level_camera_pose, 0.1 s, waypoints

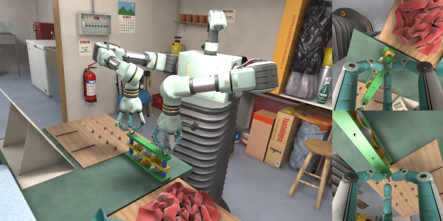R -119 454 918, 0 100 1, -94 0 33, 21, tips 0 -19 133, 16 9 133, -16 9 132. L 40 455 767, 0 100 0, 20 0 -98, 21, tips 0 19 132, 16 -9 133, -16 -10 133. Base. Camera 1410, 3 36 93, 100 -8 0
R470613480500600501406500533021t500500500i500500500m500500500 L510614442500600500520500402021t500500500i500500500m500500500 B500500500

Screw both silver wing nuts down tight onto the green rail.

R471614478500600500412500453021i499500500 L508614443500600500586500448022m500500499 B500501500
